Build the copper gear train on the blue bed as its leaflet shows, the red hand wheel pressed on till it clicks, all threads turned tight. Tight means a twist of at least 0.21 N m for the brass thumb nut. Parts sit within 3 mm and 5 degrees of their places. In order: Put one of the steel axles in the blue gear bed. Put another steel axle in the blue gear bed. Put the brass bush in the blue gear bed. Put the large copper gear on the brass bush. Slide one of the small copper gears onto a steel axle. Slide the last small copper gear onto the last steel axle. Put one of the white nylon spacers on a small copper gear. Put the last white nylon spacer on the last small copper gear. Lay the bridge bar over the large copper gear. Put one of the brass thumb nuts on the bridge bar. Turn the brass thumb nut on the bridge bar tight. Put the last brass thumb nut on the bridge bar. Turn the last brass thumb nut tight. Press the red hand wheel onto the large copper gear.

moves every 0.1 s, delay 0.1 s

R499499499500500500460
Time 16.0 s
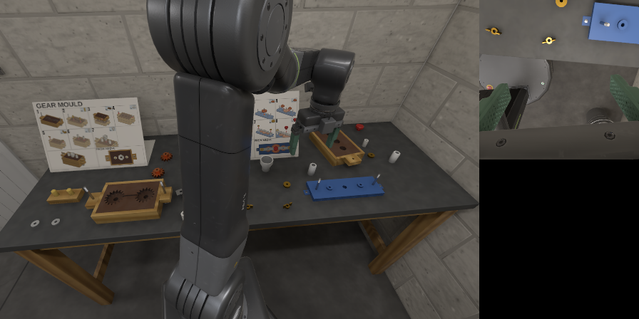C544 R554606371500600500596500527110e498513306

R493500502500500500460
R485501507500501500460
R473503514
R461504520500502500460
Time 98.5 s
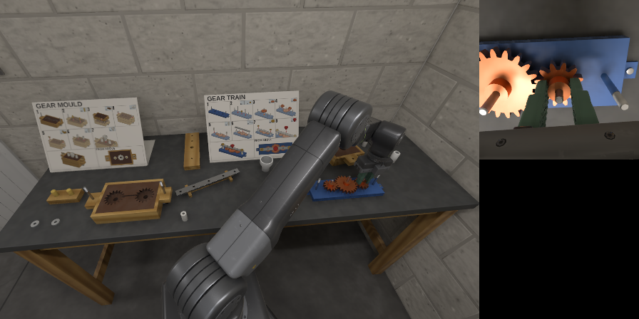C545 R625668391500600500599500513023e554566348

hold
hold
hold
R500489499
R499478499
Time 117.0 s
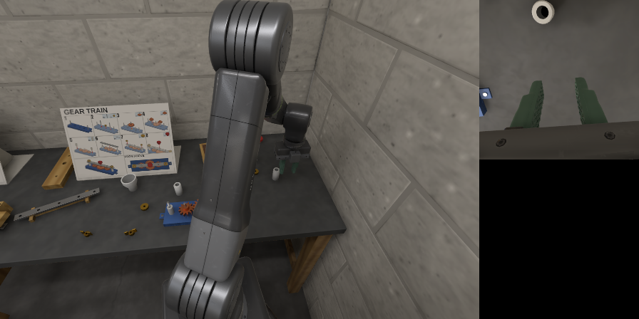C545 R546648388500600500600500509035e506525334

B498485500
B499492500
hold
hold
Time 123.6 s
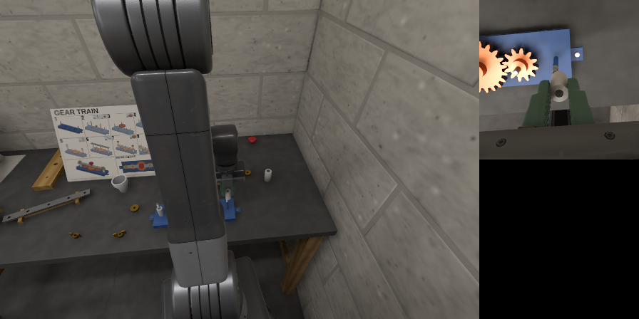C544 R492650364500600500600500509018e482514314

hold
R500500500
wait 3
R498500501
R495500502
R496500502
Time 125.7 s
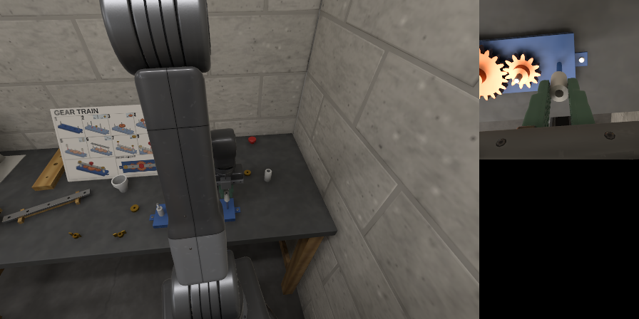C544 R491654365500600500600500509018e481516319

R500509499
R500511499
R500511499
R500514499
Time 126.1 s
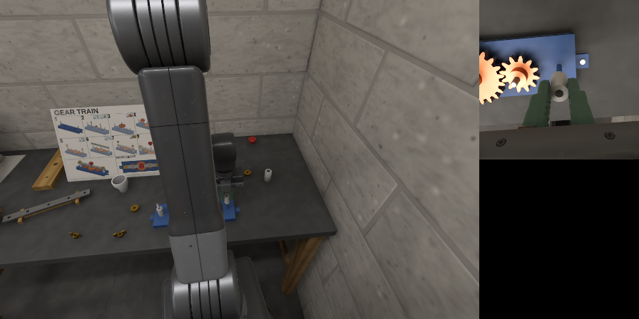C544 R491658365500600500600500509018e480517323

R500516499
R500516499
R500516499
R500513499
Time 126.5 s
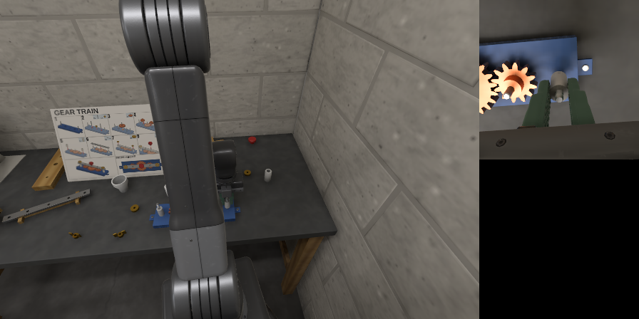C544 R491665365500600500600500509018e479521330

R500509499
R500505499
hold
hold
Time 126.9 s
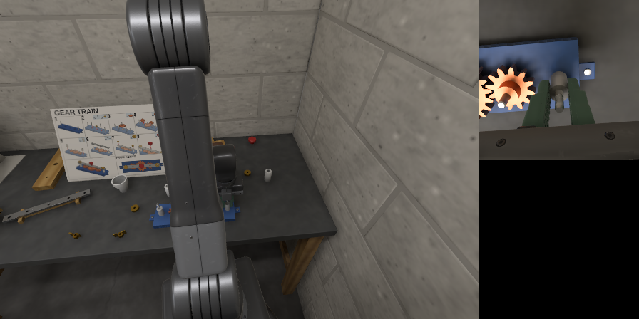C544 R491668365500600500600500509018e478523335

R500502499500500500516
hold
hold
hold
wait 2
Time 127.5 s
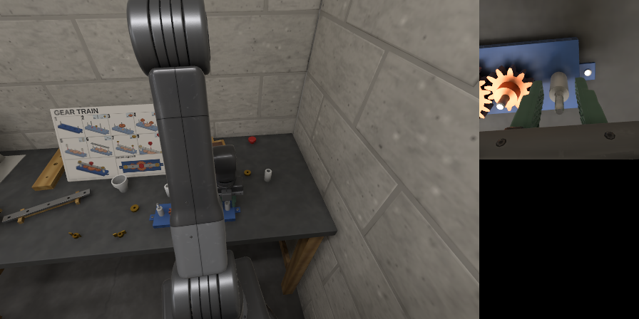C545 R491669365500600500600500509034e478523335

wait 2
R500490500
R499478500
R493466499
R486459499500499500500
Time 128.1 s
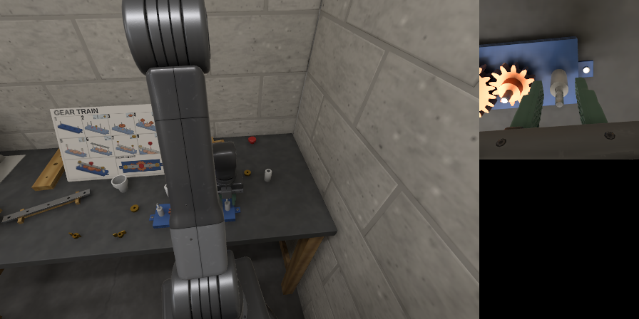C545 R491664365500600500600500509034e479521330

R476464499500493500500
R466475500500486500506
R456485500500483500500
R450492500500483501500
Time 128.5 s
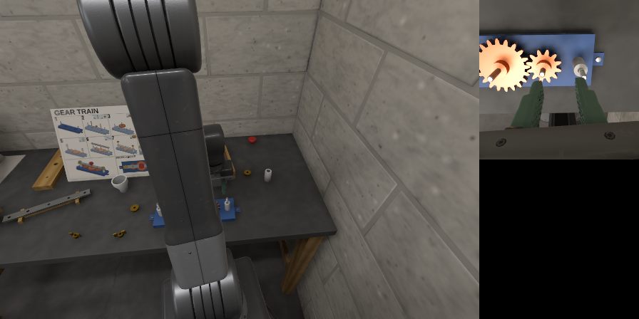C544 R481649365500600500598499520034e477514314

R447497500500483501500
R446499500500483500500
R446500500500483500500
R447501500499483501500
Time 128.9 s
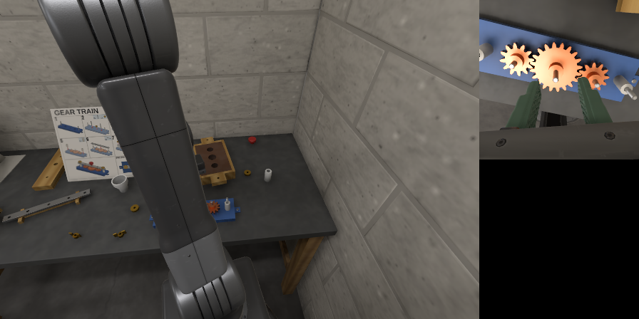C544 R458647366501600501590499544040e470515311

R447501500499483501500
R447500500500483501500
R446500500500482501500
R447500500500482501500
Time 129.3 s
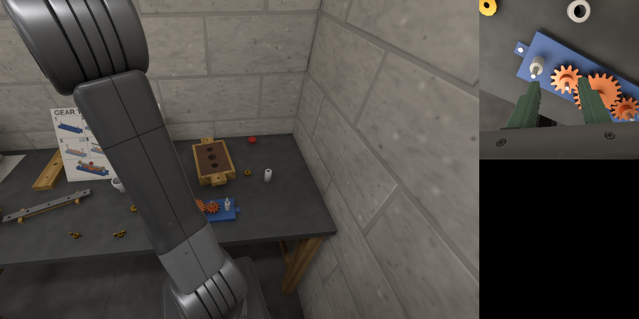C544 R435647366501600500575499566040e460517313

R447500500500483501500
R448500500500483501500
R448500500500483501500
R448500500500483500500
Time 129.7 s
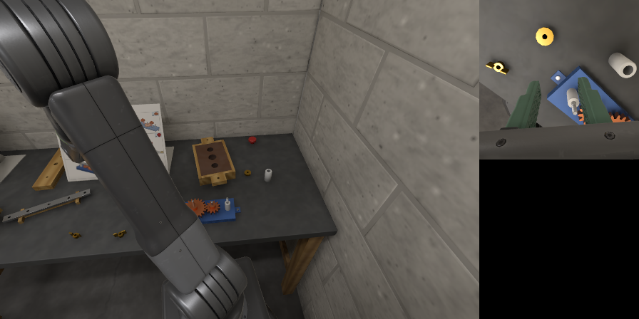C544 R414647366500600500558500581040e449521315

R447500500500483500500
R447499500500483501500
R448499500500483501500
R449499500500483501500
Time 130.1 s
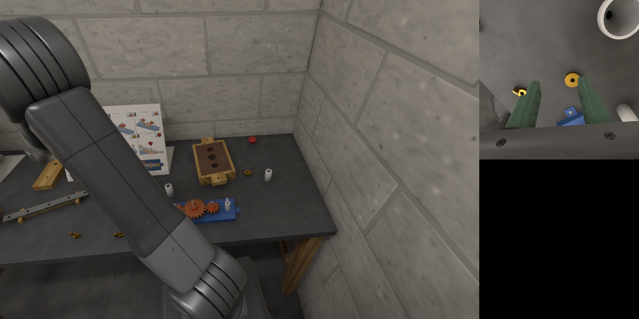C544 R388647367500600500532500595040e436528316

R448500500500483501500
R448499500500483500500
R448499500500483500500
R448499500500483501500
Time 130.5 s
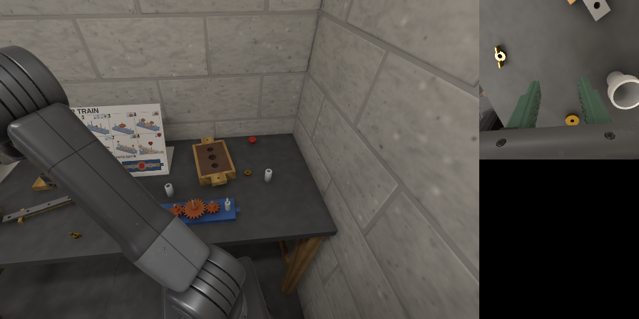C544 R365647367501600500506500600040e423537317

R449499500500483501500
R449499499500483501500
R448500499500485501500
R449502500500486501500
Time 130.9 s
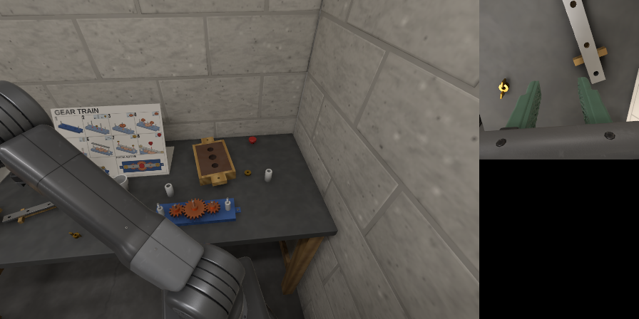C544 R342647367500600500480500598040e410549319

R454506500500485501500
R461509500501485501500
R475512499501490501500
R488512500500495500500
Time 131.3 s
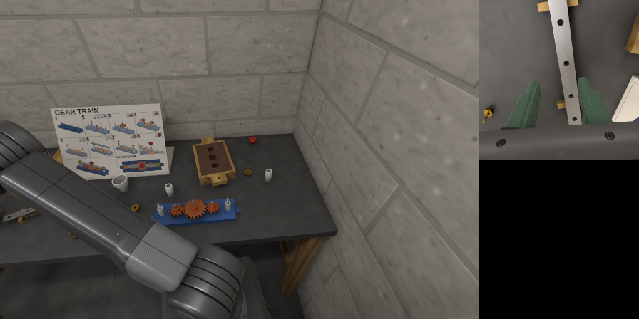C544 R321650368500600500459500591040e398568320

R497507500
R500502500500500501500
hold
hold
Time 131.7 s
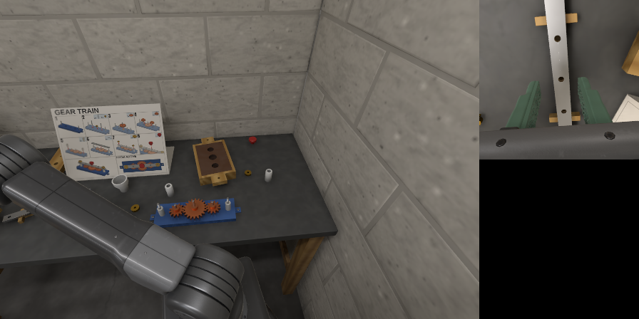C544 R318654368500600500454500589040e395574320

hold
hold
R502498499
R503498499
hold
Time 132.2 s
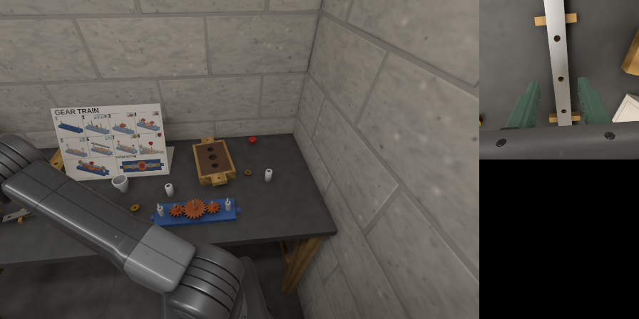C544 R318654368500600500455500589040e395573320

hold
R501499499
hold
R502502500
R504509501
R508519503
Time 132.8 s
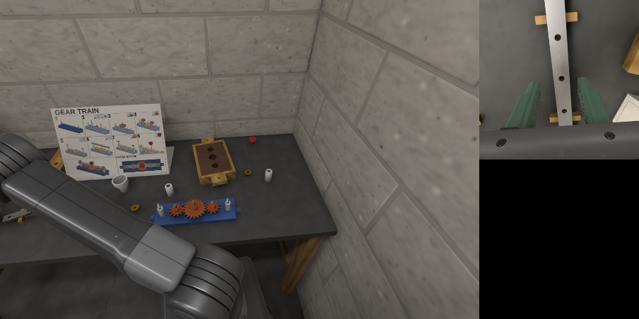C544 R319655368500600500455500589040e395573320

R511529505
R512532506
R510530505
R507524503
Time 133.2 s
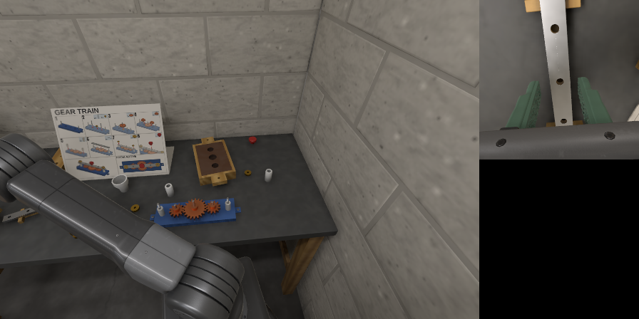C544 R323667370500600500455500589040e395574322

R504518500
R501509499
R501503499
hold
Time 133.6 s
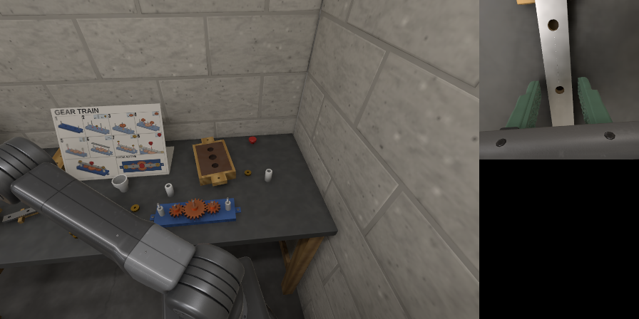C544 R324674371500600500455500589040e394577323

hold
R501498500500500500460
hold
R501499499
hold
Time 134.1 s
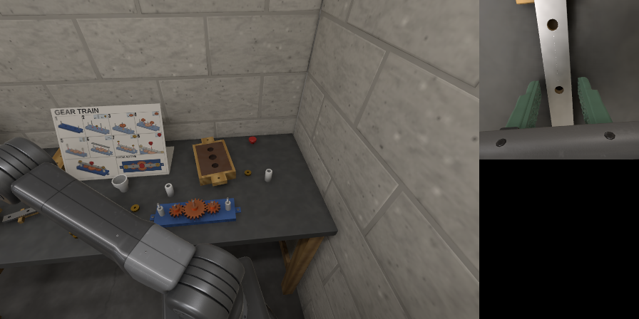C544 R324674371500600500455500589040e394578323

hold
hold
hold
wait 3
R501489500
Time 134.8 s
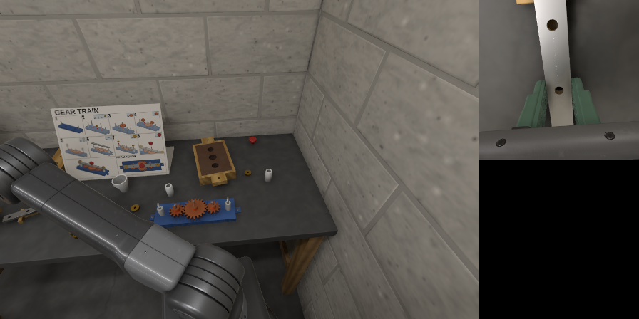C544 R324674371500600500455500589026e394578323

R502477500
R504462499
R509453499
R521453498500501500500
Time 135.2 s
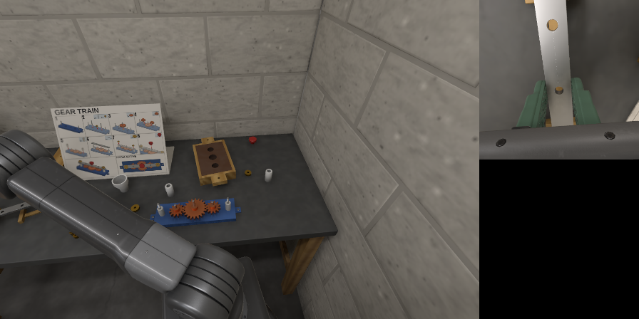C545 R325663370500600500455500589026e396573322

R533459498500502500500
R544471497500504500500
R550483497500505499500
R553492497500504499500
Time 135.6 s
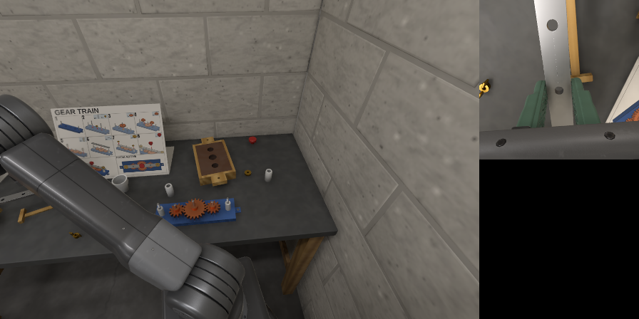C544 R337649370499600500458500591026e407554320

R554496497500504500500
R555498497500504500500
R555499496500504499500
R555499496500504499500
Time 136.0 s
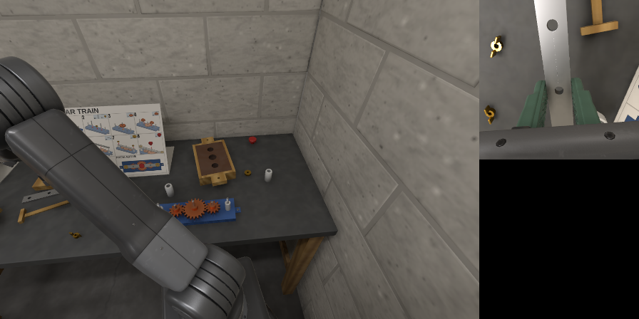C544 R363647368500600500464500593026e421539318

R554498497500505500500
R555498497500505500500
R555499497500504500500
R554499496500504499500
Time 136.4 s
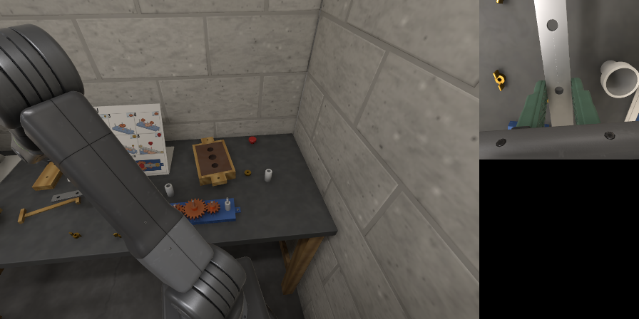C544 R387647367500600500471500596026e434529317

R554498496500504499500
R555498497500504500500
R555499497500504500500
R554499497500504499500
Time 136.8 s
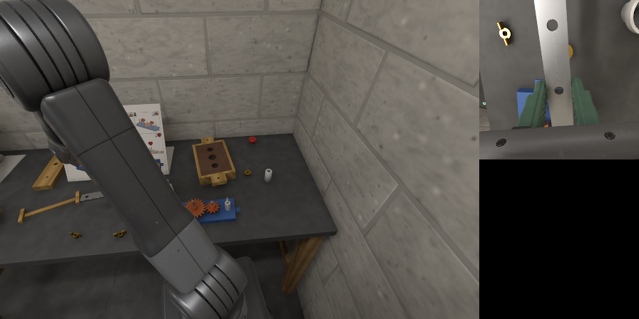C544 R410647366499600500477500597026e447522314

R554499497500504499500
R554499497500504500500
R554499497500504500500
R554500497500504499500
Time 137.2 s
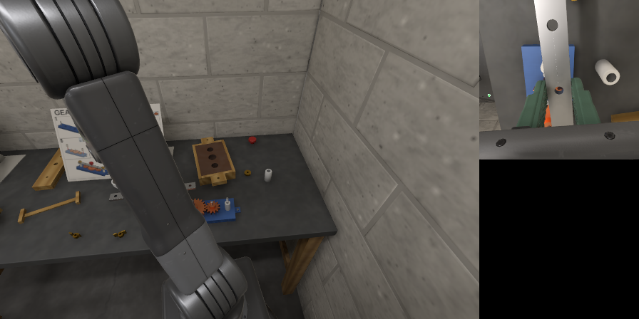C544 R433647364499600500483500599026e459517312

R554501497500504499500
R551507497500504500500
R545513498500504500500
R530517499500503499500
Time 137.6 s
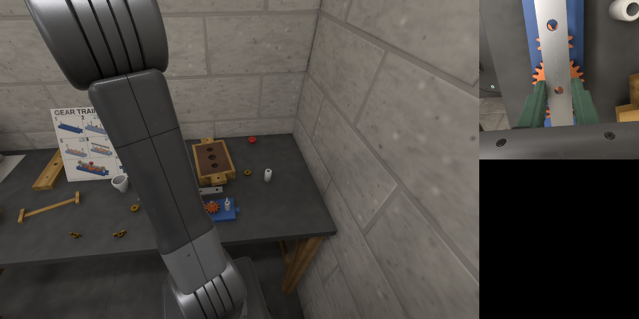C544 R456650363499600500489500599026e468515311

R515517499
R505511499
R501503500
hold
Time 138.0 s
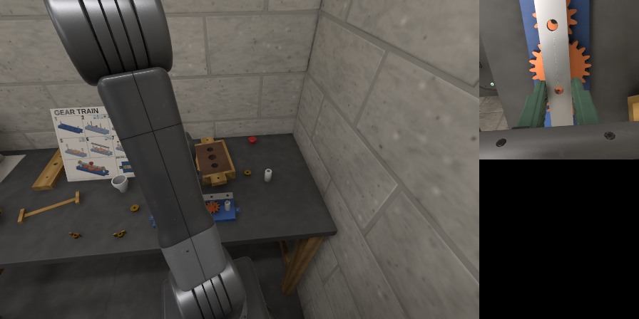C545 R462656362500600500491500600026e468517317

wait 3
R499500500
hold
hold
R500499499
hold
hold
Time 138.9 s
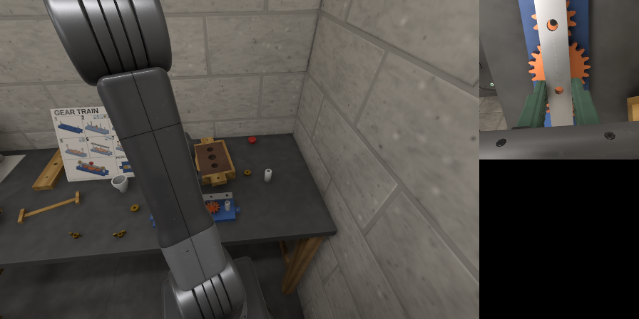C544 R461656363500600500491500600026e468517317

R500501500
R500503500
R500505500
R500506499
R501506499
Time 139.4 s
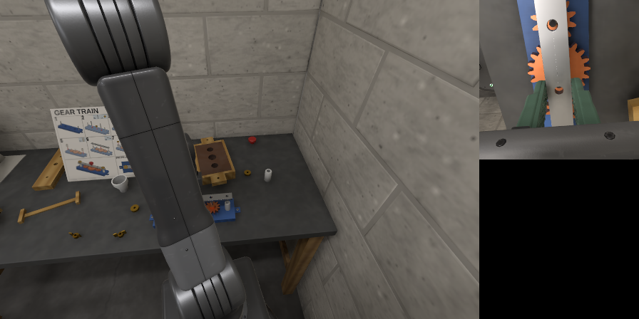C544 R461657363500600500491500600026e467517319

R501505499
R500503499
hold
hold
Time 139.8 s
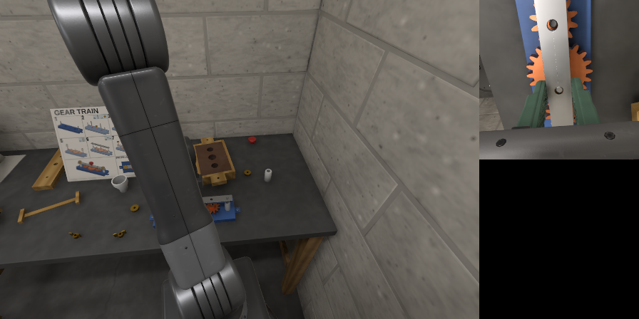C544 R461659363500600500491500600026e466519321

hold
R501504500
R501510500
R501512500
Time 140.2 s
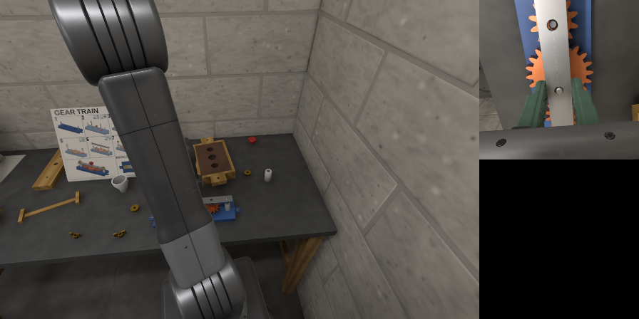C544 R461661363500600500491500600026e465519322

R501509500
R501505499
hold
hold
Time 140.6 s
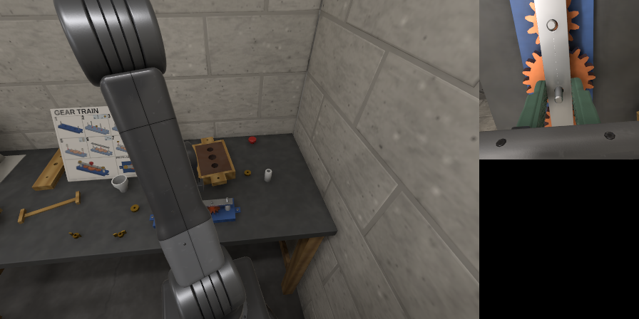C544 R461665363500600500491500600026e463521326

R500501499500500500514
hold
hold
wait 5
R500500500
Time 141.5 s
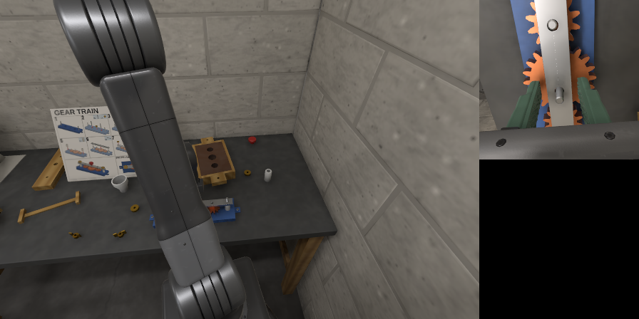C544 R461665363500600500491500600040e463521326

hold
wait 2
R500490500
R497479500
R489471500501495500500
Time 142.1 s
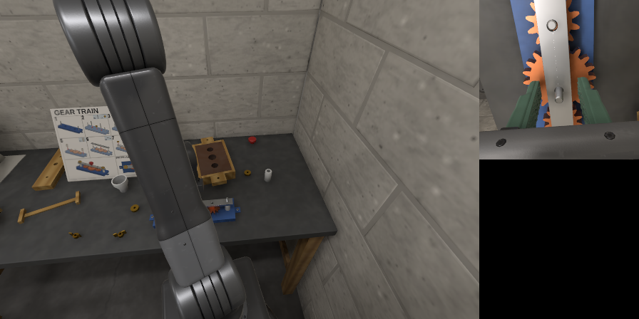C545 R461663363500600500491500600040e464520324

R478470500500489500503
R467476502500482500500
R459484504500476500500
R452492504500474500500
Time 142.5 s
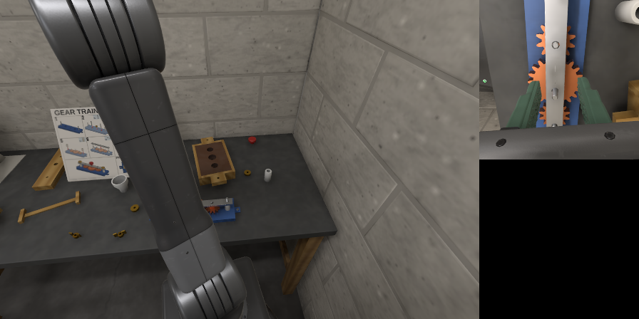C544 R452651364500600500475500597040e466516314

R449497504500474500500
R448499504500474500500
R448500504500474501500
R449502504500475501500
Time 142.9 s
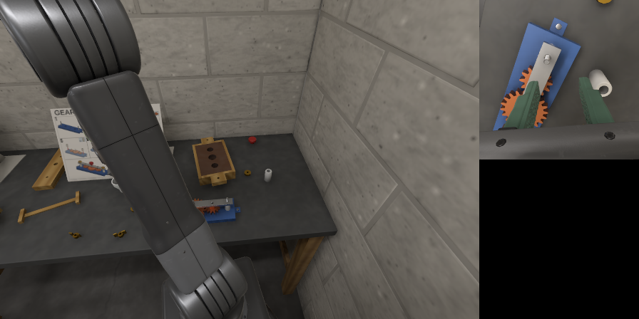C544 R433649365501600501444500583043e457518314

R451506504500475500500
R458513503500477500500
R468518502500481501500
R482520502500489501500
